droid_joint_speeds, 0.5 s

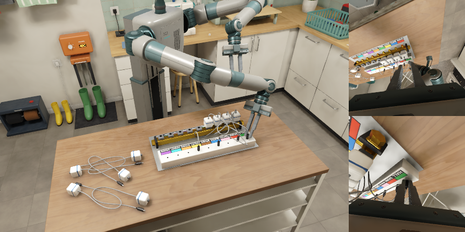R joints 86 3 -113 55 -104 98 -39, 736 -163 70, 4 -61 -79, 100 6 0, 11. L joints 108 33 -104 127 -109 55 -125, 561 4 270, 39 -43 -82, 75 66 1, 29. Torso joints 770. Base. Camera 1066 -1105 949, -51 59 -62, 78 62 -5

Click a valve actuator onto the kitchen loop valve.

[0.00, -0.01, -0.01, -0.01, 0.00, 0.01, 0.00, 0.80, 0.00, 0.00, 0.00, 0.00, 0.00, 0.00, 0.00, 0.78, 0.000, 0.000, 0.000, 0.000]
